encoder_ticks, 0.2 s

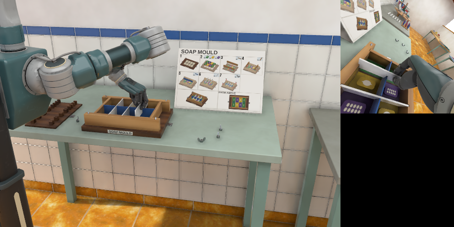R joints 103 28 -120 107 -105 103 -20, 507 -158 91, 8 -9 -99, 15 -98 10, 0, tips 14 39 124, 23 52 126, 7 54 125, -10 42 56, -22 42 51. Torso joints 704. Base. Camera -636 -881 669, 81 41 -42, 45 -89 -1
3217,2370,683,3264,853,3218,1816,0,14,39,124,23,52,126,7,54,125,-10,42,56,-22,42,51,704,0,0,2048

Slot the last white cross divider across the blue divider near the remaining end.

3210,2368,680,3261,847,3214,1818,0,16,49,120,22,45,124,6,50,122,-10,43,56,-22,42,51,704,0,0,2048
